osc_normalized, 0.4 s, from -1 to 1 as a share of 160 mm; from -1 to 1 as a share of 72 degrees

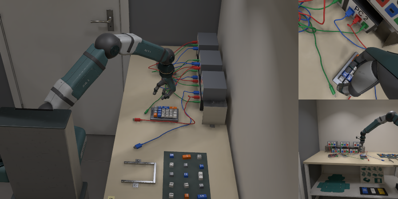R 497 -392 97, 2 58 -81, 1 -81 -58, 20, tips 15 22 125, 16 71 126, 6 44 74. Base. Camera -987 -426 1184, 80 5 -60, 6 -100 0

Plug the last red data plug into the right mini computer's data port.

[-0.192, 0.200, -0.009, 0.116, 0.184, -0.367, 0.58, 0.000, 0.000, 0.000, 0.000, 0.000, 0.000, 0.000, 0.000, 0.000, 0.000, 0.000, 0.000]
